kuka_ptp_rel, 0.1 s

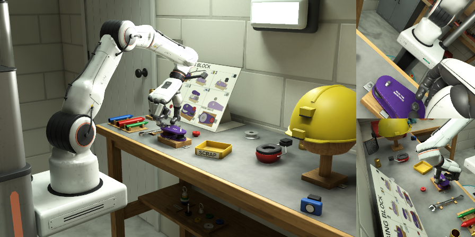R joints -13 34 79 -44 132 139, 536 107 60, 0 0 -100, -99 -10 0, 13, tips 24 42 155, 25 91 156, 9 61 106, -14 57 93, -30 55 85. Torso joints 457. Base. Camera -511 -1127 533, 64 72 -26, 74 -67 -1

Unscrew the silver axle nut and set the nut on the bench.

GRIP(3.9)
SET_index({index_x 0.0, index_y -4.0, index_z 0.0})
